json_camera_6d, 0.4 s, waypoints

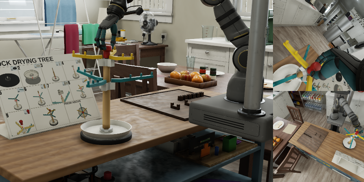R -102 -157 1471, -2 98 22, -65 15 -75, 29, tips 12 18 105, 18 58 105, 4 60 105. Base. Camera 495, 2 -98 -21
{"arm": {"position": [-0.102, -0.157, 1.471], "rotation": [0.761, 0.155, -0.629, -0.648, 0.150, -0.747], "gripper": 0.029, "thumb": [0.012, 0.018, 0.105], "index": [0.018, 0.058, 0.105], "middle": [0.004, 0.060, 0.105]}, "base": [0.000, 0.000, 0.000]}

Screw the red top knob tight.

{"arm": {"position": [-0.103, -0.157, 1.471], "rotation": [0.102, 0.217, -0.971, -0.995, -0.001, -0.105], "gripper": 0.013, "thumb": [0.014, 0.027, 0.103], "index": [0.018, 0.053, 0.104], "middle": [0.004, 0.057, 0.105]}, "base": [0.000, 0.000, 0.000]}
